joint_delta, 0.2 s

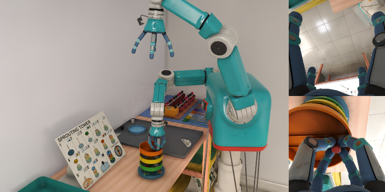R joints 92 14 -90 85 91 -71 -17, 396 53 162, 2 3 -100, -26 96 3, 10, tips 0 -12 122, 11 0 122, 0 11 122, -12 0 123. L joints 161 52 -145 49 -29 116 -82, 394 334 716, 9 0 -100, 0 -100 0, 126, tips 0 73 123, 73 0 123, 0 -73 123, -73 0 123. Torso joints 523. Base. Camera 327 1466 916, 9 -95 -31, -100 -8 -2

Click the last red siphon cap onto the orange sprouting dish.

R496497497497498502499499t500499500i501500500m500501500r499500500 L499500500498500500499500 B500500500
